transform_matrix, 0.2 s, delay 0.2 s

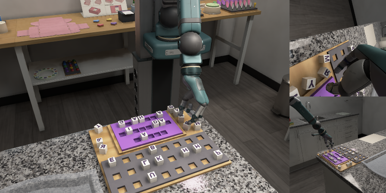R 564 -150 60, -4 -43 -90, 92 33 -20, 16, tips 15 25 125, 15 68 126, 6 44 74. Base. Camera 1143 -484 561, -80 26 -54, 31 95 0
matrix: -0.380 0.924 -0.042 0.564 0.844 0.328 -0.425 -0.150 -0.379 -0.197 -0.904 0.060; gripper: 0.016; thumb: 0.015 0.025 0.125; index: 0.015 0.068 0.126; middle: 0.006 0.044 0.074
base: 0.000 0.000 0.000

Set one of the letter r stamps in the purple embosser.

matrix: -0.407 0.913 -0.041 0.567 0.831 0.351 -0.431 -0.143 -0.379 -0.210 -0.901 0.059
